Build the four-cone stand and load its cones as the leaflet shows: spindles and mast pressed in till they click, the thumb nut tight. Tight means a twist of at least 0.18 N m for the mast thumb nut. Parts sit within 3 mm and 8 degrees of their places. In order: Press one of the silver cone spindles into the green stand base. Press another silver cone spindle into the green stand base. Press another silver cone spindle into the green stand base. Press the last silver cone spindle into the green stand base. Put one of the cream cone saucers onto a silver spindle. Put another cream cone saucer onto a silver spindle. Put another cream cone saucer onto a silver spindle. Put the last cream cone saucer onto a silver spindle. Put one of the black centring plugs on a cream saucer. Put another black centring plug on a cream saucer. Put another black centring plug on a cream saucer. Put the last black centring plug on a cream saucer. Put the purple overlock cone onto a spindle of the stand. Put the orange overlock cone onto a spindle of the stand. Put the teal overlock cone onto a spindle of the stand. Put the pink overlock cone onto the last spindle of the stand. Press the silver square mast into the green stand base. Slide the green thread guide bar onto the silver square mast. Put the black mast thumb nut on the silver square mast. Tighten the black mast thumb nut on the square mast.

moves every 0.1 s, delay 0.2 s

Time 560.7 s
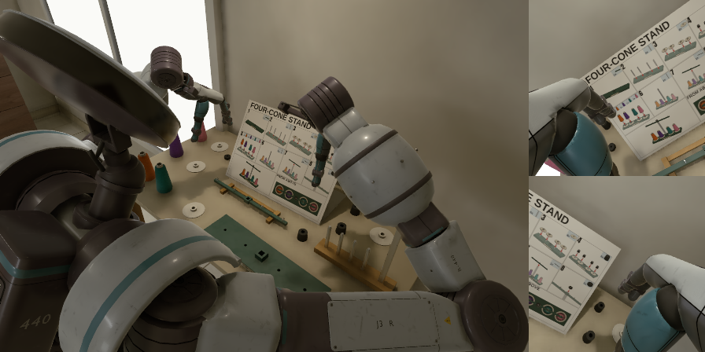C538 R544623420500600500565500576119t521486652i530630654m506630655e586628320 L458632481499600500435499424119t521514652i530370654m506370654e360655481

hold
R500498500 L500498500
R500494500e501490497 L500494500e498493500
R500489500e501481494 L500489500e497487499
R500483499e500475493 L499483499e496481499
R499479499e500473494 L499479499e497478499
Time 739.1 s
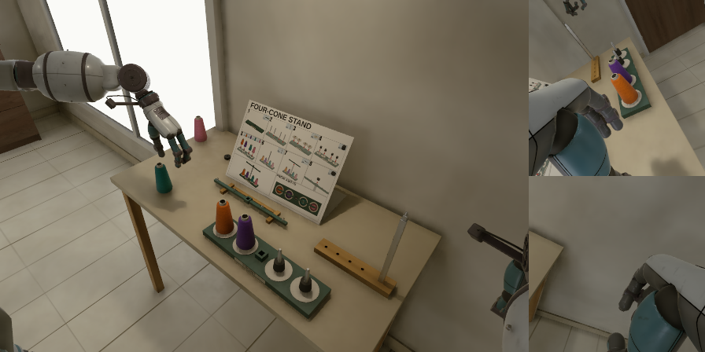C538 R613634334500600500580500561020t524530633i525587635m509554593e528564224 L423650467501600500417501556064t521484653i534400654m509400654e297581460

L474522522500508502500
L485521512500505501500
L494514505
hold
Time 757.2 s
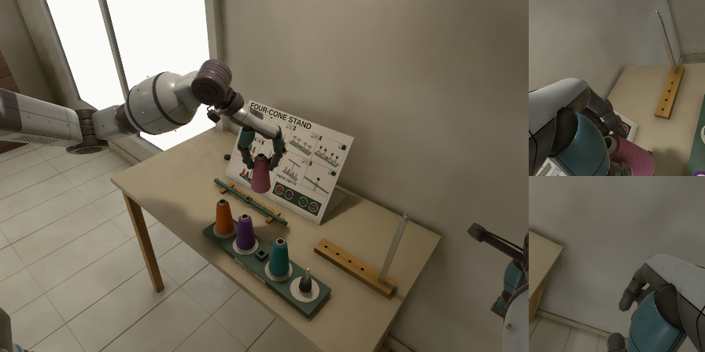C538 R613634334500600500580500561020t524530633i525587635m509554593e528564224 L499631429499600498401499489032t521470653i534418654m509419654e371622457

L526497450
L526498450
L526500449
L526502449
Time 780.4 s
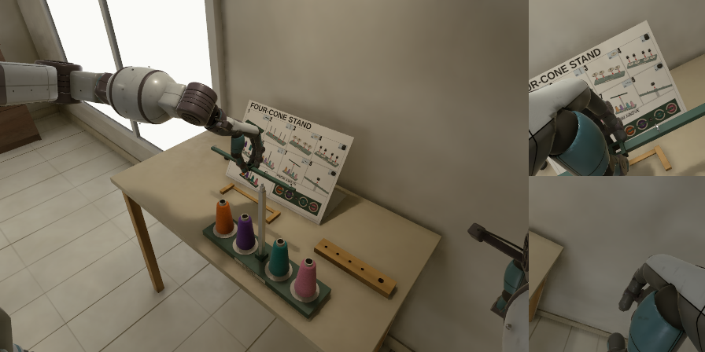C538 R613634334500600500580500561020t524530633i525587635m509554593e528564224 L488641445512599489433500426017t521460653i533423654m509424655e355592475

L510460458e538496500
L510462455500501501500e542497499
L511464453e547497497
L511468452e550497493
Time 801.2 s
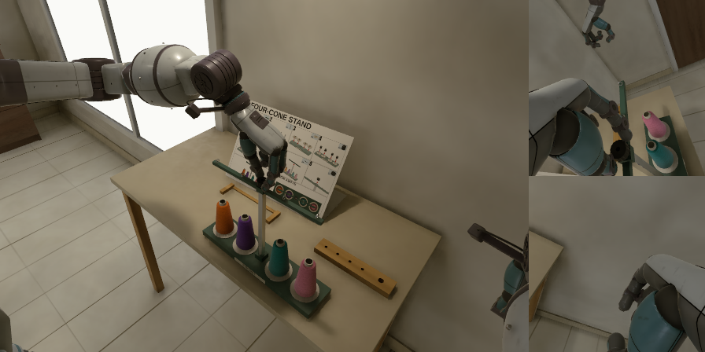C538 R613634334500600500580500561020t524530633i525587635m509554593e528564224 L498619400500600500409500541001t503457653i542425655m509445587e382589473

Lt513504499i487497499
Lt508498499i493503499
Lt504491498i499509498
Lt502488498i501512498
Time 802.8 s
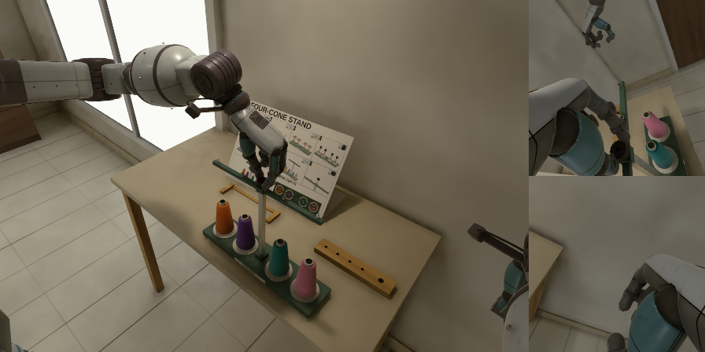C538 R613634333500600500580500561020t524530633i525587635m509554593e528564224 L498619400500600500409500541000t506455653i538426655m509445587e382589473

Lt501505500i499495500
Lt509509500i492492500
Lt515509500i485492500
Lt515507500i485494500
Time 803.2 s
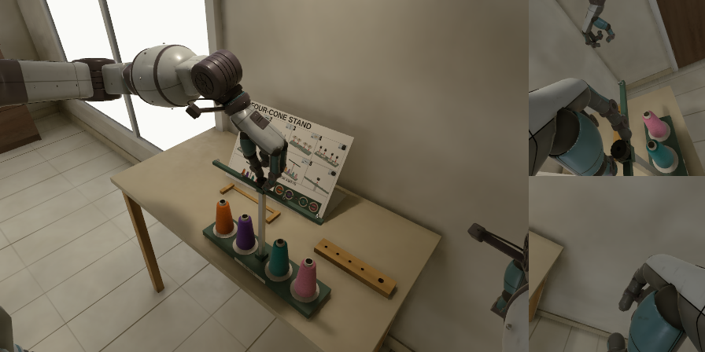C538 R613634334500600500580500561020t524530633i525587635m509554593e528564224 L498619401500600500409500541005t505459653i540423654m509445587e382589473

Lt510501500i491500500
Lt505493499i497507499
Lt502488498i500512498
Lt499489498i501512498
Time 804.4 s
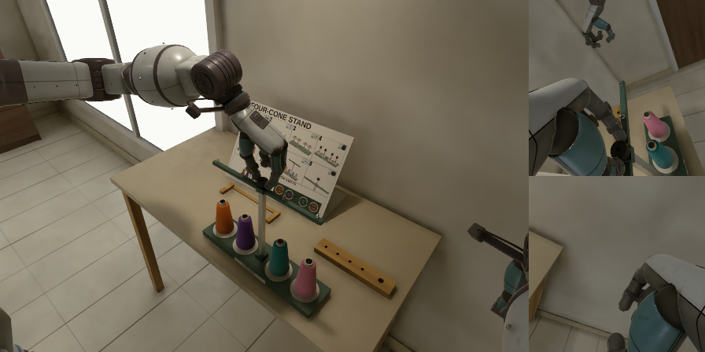C538 R613634334500600500580500561020t524530633i525587635m509554593e528564224 L498619400500600500409500541006t512460653i533422655m509445587e382589473

Lt497497500i503504500
Lt496500500i503501500
Lt495502500i504499499
Lt498504500i501497499
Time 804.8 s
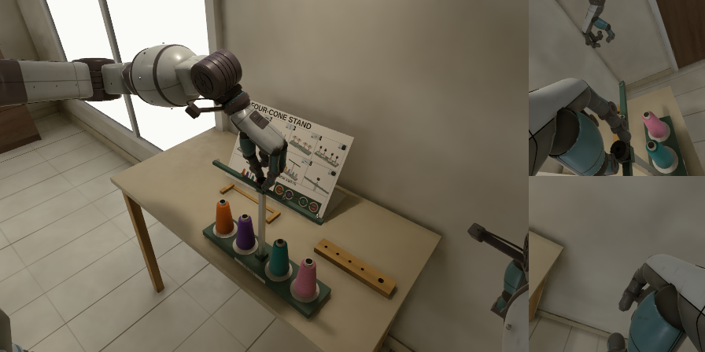C538 R613634334500600500580500561020t524530633i525587635m509554593e528564224 L498619400500600500409500541000t506456653i539426655m509445587e382589473

Lt506507500i495493500
Lt513509500i487491500
Lt516508500i484493500
Lt512503500i488498500
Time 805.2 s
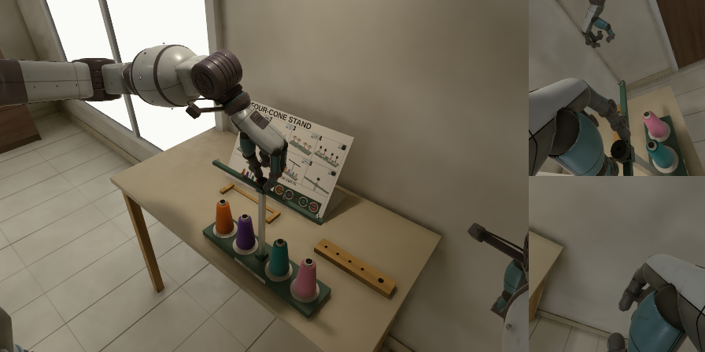C538 R613634334500600500580500561020t524530633i525587635m509554593e528564224 L498619400500600500409500541007t507461653i538421654m509445587e382589473

Lt507496499i495504499
Lt503490498i499510498
Lt502488498i501512498
Lt499489498i502511498
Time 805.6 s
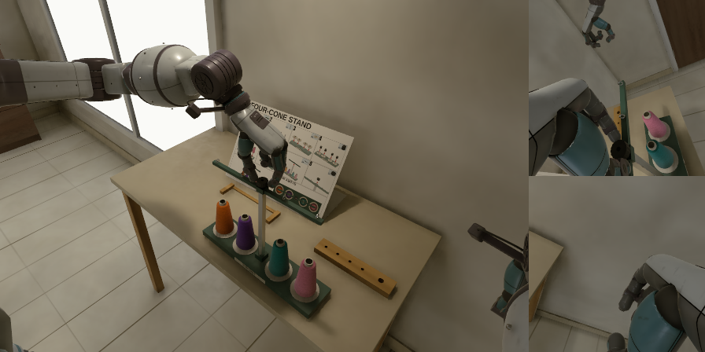C538 R613634334500600500580500561020t524530633i525587635m509554593e528564224 L498619400500600500409500541012t521464653i524418654m509445587e382589473

Lt498490498i503511498
Lt497489497i504511497
Lt496488497i505511497
Lt496487498i506512497
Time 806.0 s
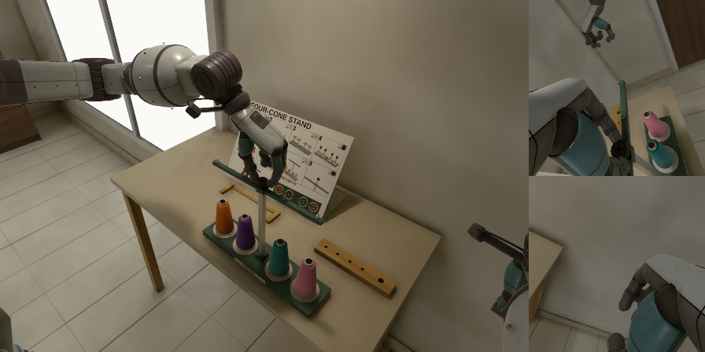C538 R613634334500600500580500561020t524530633i525587635m509554593e528564224 L498619400500600500409500541010t520462653i525420655m509445587e382589473

Lt496486498i505513497
Lt497485498i504514497
Lt499486498i502514497
Lt501487498
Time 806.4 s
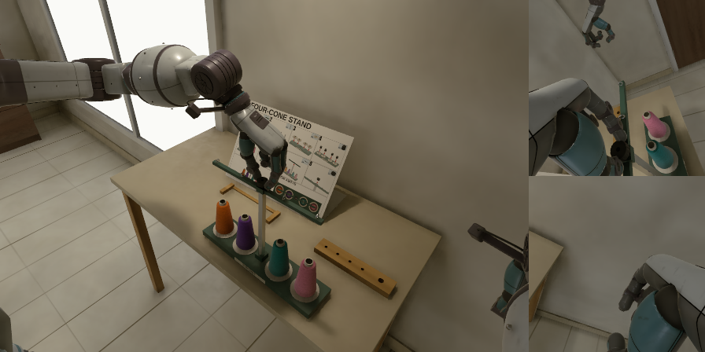C538 R613634334500600500580500561020t524530633i525587635m509554593e528564224 L498619400500600500409500541003t510458653i535424655m509445587e382589473

Lt497499500i503502500
Lt495501500i504499500
L500501501t496503500i503498500
Lt502506500i498494500
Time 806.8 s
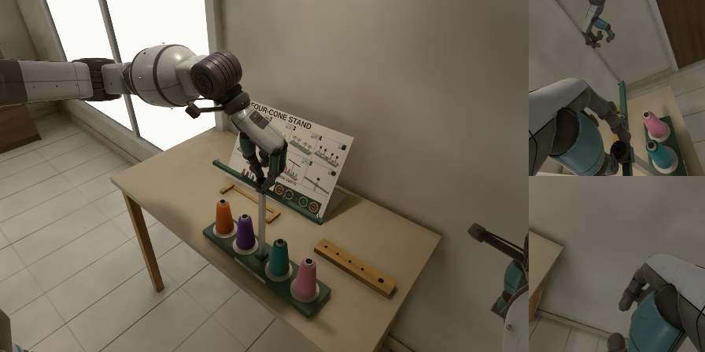C538 R613634334500600500580500561020t524530633i525587635m509554593e528564224 L498619400500600500409500541000t505456653i539426655m509445587e382589473

Lt510509500i490492500
Lt516509500i485492500
Lt515505500i486496500
Lt509499499i492502499
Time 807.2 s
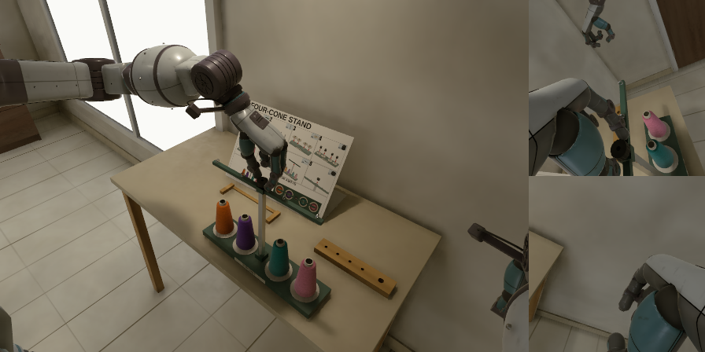C538 R613634334500600500580500561020t524530633i525587635m509554593e528564224 L498619401500600500409500541011t510463653i534419655m509445587e382589473

Lt504492498i497508498
Lt502488498i501512498
Lt499489498i502511498
hold
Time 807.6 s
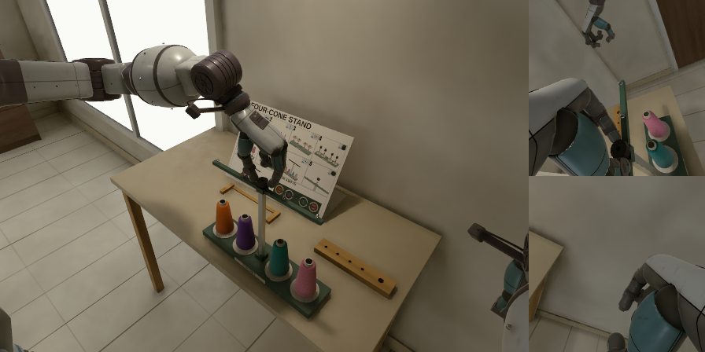C538 R613634334500600500580500561020t524530633i525587635m509554593e528564224 L498619401500600500409500541010t522463652i523419654m509445587e382589473

Lt497490498i503511497
Lt496489498i505511497
Lt495488498i506512497
Lt496487498i506513497
Lt497486498i505514497
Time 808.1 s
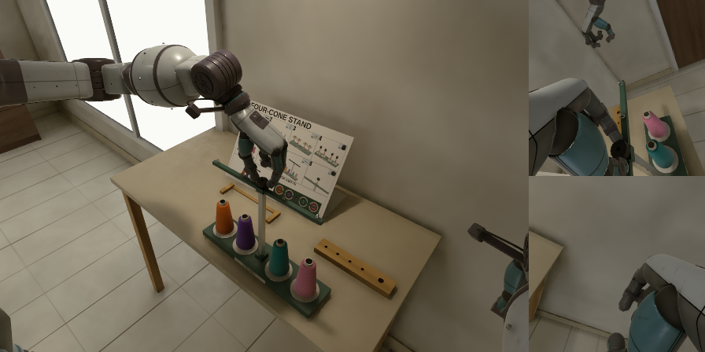C538 R613634334500600500580500561020t524530633i525587635m509554593e528564224 L498619400500600500409500541009t518462653i526420655m509445587e382589473

Lt498486498i503514497
Lt500487499i501513497
Lt497498500i503503500
Lt496501500i504500500
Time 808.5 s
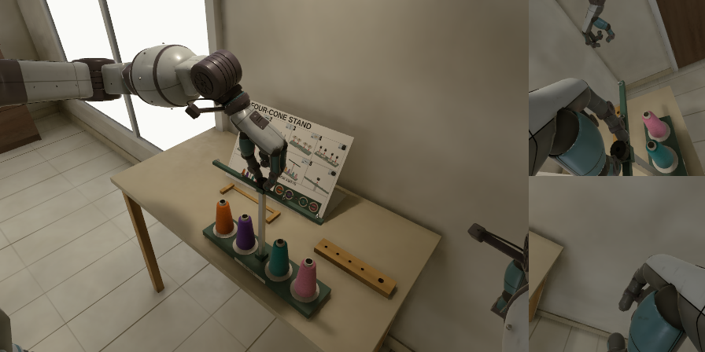C538 R613634334500600500580500561020t524530633i525587635m509554593e528564224 L498619400500600500409500541001t508456652i537425655m509445587e382589473

Lt496502500i504499500
Lt499505500i499496499
Lt507508500i493493500
Lt514509500i486491500
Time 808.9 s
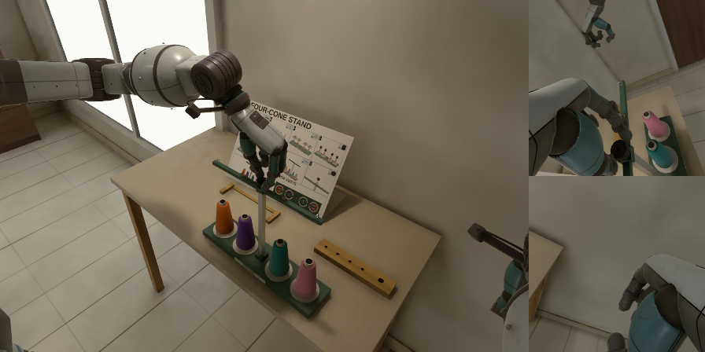C538 R613634334500600500580500561020t524530633i525587635m509554593e528564224 L498619400500600500409500541001t504456653i542426655m509445587e382589473

Lt516507500i485493500
Lt511502499i489499499
Lt506495499i496506499
Lt503489498i500511498
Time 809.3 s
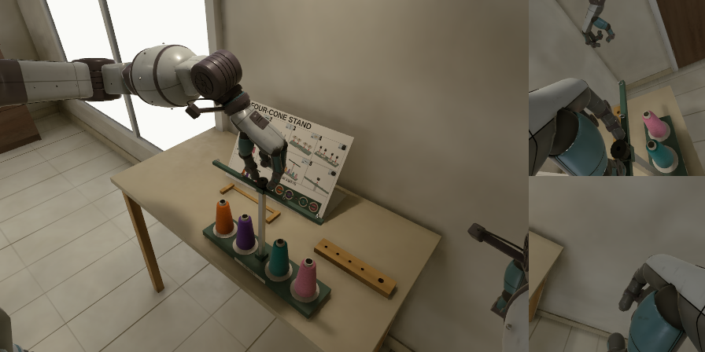C538 R613634334500600500580500561020t524530633i525587635m509554593e528564224 L498619400500600500409500541014t517465653i528416655m509445587e382589473

Lt502488498i501512498
Lt499490498i502511498
Lt497490498i503511498
Lt496489498i504511498
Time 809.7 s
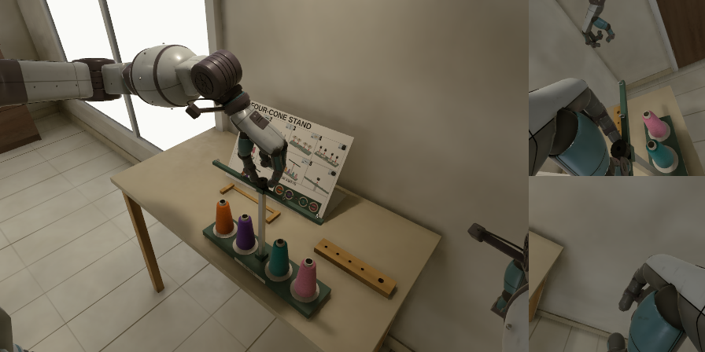C538 R613634334500600500580500561020t524530633i525587635m509554593e528564224 L498619401500600500409500541010t522463652i524420654m509445587e382589473

Lt495488498i505512497
L500501500t496487498i506512497
Lt496486498i505513497
Lt498486498i504514497
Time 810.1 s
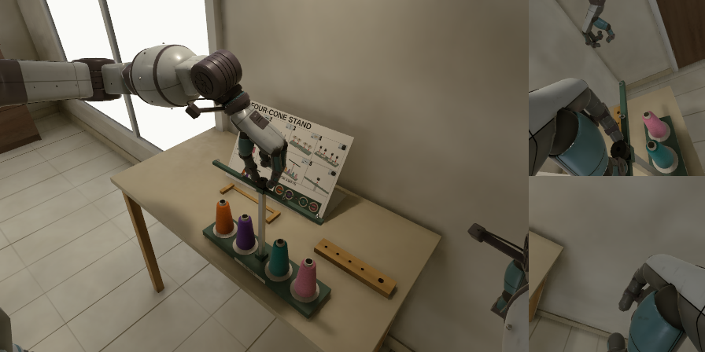C538 R613634334500600500580500561020t524530633i525587635m509554593e528564224 L498619400500600500409500541009t516462653i528420655m509445587e382589473

Lt500486498i502514497
hold
Lt496499500i503501499
Lt495502500i504498499
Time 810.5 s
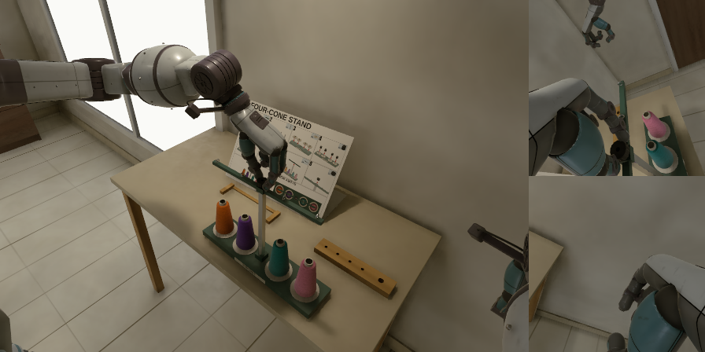C538 R613634333500600500580500561020t524530633i525587635m509554593e528564224 L498619400500600500409500541000t508456653i537426655m509445587e382589473

Lt497504500i502497500
Lt504507500i496494500
Lt512509500i489492500
Lt516509500i484492500
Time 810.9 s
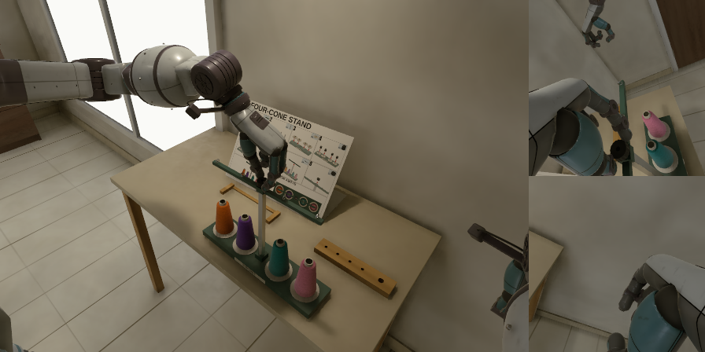C538 R613634334500600500580500561020t524530633i525587635m509554593e528564224 L498619400500600500409500541001t503457653i542425654m509445587e382589473

Lt513505500i487496500
Lt508498499i493503499
Lt504491499i499510499
Lt502488498i501512498
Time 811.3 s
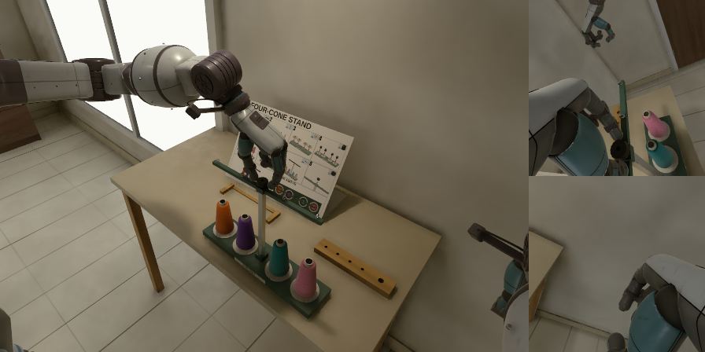C538 R613634334500600500580500561020t524530633i525587635m509554593e528564224 L498619400500600500409500541016t519466653i525416654m509445587e382589473

Lt499489498i502511498
Lt498489498
Lt497489498i504511498
Lt496488497i505511497
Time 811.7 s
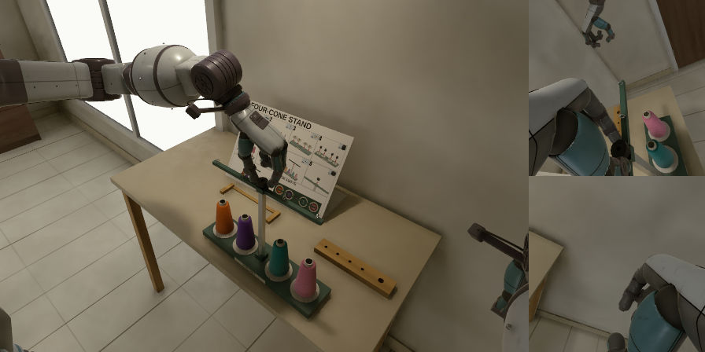C538 R613634334500600500580500561020t524530633i525587635m509554593e528564224 L498619400500600500409500541010t522463653i524420654m509445587e382589473

Lt496487497i506512497
Lt496486498i505513497
Lt497486498i504513497
Lt498486498i502514497
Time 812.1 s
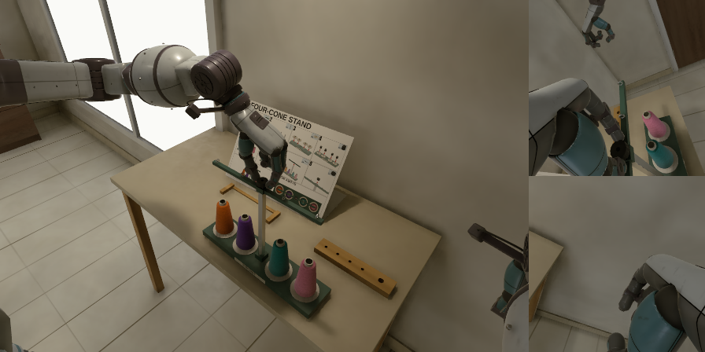C538 R613634334500600500580500561020t524530633i525587635m509554593e528564224 L498619400500600500409500541008t515461652i530421655m509445587e382589473

Lt500487498i501513497
Lt496498500i503503500
Lt495501500i504500499
Lt496502500i503498499
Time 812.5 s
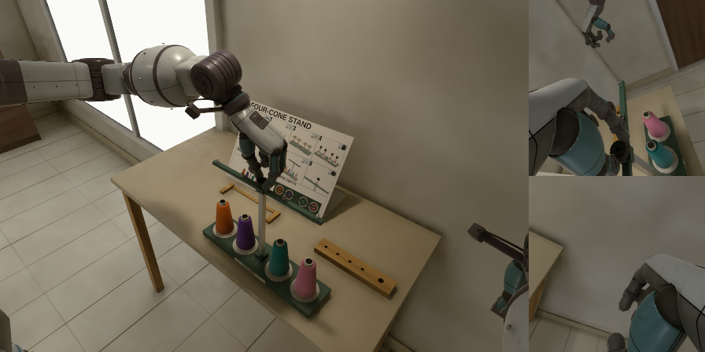C538 R613634333500600500580500561020t524530633i525587635m509554593e528564224 L498619400500600500409500541000t507456652i538426655m509445587e382589473

Lt501505500i499495500
Lt509508500i492492500
Lt516509500i486492500
Lt515507500i485494500
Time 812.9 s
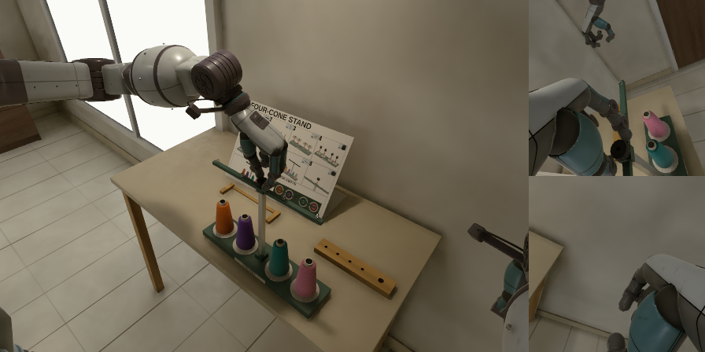C538 R613634334500600500580500561020t524530633i525587635m509554593e528564224 L498619401500600500409500541003t503458653i541424654m509445587e382589473

Lt510501500i491500500
Lt505494499i497507499
Lt502488498i500512498
Lt499489498i501512498
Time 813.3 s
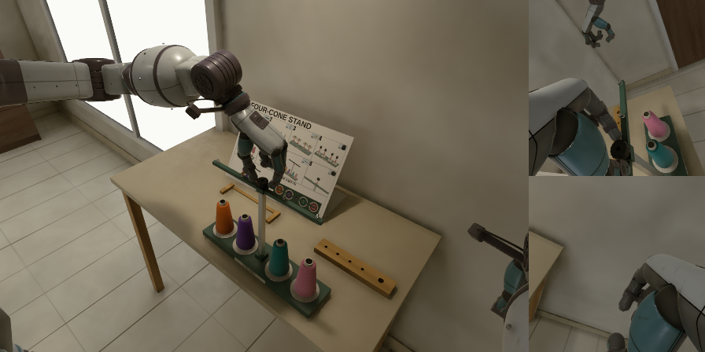C538 R613634334500600500580500561020t524530633i525587635m509554593e528564224 L498619400500600500409500541015t521466653i524416654m509445587e382589473

hold
Lt497489498i503511498
Lt497489497i505511497
Lt496487497i506512497
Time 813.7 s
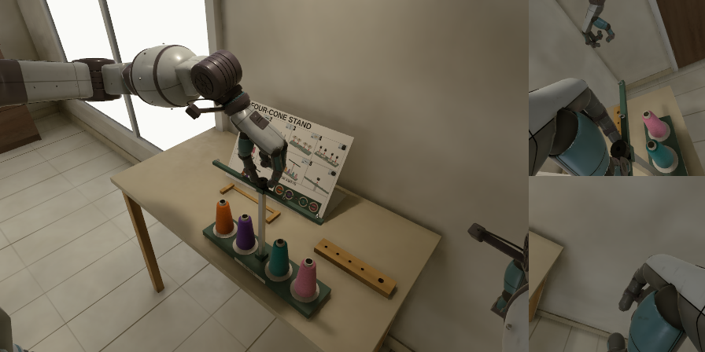C538 R613634334500600500580500561020t524530633i525587635m509554593e528564224 L498619400500600500409500541010t521463653i524420654m509445587e382589473

Lt496487498i506512497
Lt496486498i505513497
Lt497485498i503514497
Li501513497
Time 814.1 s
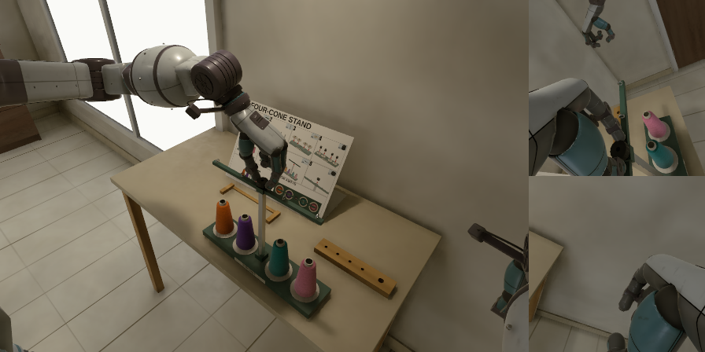C538 R613634334500600500580500561020t524530633i525587635m509554593e528564224 L498619400500600500409500541006t513460653i533422655m509445587e382589473

Lt496497500i502504500
Lt496500500i504501500
Lt495501500i504499499
Lt499503500i501497499
